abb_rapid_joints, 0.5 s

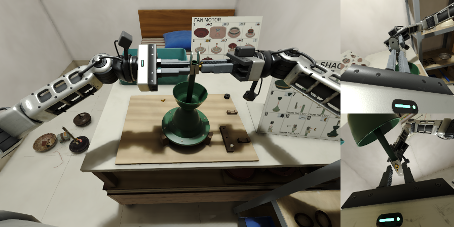R joints 64 41 -65 86 -24 60 112, 463 -29 317, -17 98 -2, -95 -16 27, 28. L joints 45 45 -47 108 -48 36 -94, 454 22 314, 17 -99 1, -86 -15 -49, 9. Torso joints 464. Base. Head 8 49. Camera 117 11 514, 65 10 -75, 15 -99 0
T_ROB_R: MoveAbsJ [64.1,41.0,-65.3,86.0,-23.9,60.5,112.3], vmax, fine, tool0;
T_ROB_R: g_MoveTo 27.8;
T_ROB_L: MoveAbsJ [44.7,44.8,-47.4,107.6,-48.4,35.7,-93.9], vmax, fine, tool0;
T_ROB_L: g_MoveTo 9.1;
Set_torso [463.5];
Set_base [0.0,0.0,0.0];
Set_head [8.4,48.8];

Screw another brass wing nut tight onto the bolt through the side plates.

T_ROB_R: MoveAbsJ [57.7,38.4,-55.2,85.9,-32.6,63.2,72.3], vmax, fine, tool0;
T_ROB_L: MoveAbsJ [55.7,50.1,-62.3,107.6,-30.4,29.9,-40.6], vmax, fine, tool0;
T_ROB_L: g_MoveTo 0.0;
Set_torso [462.4];
Set_base [0.0,-0.1,0.0];
Set_head [8.2,48.7];
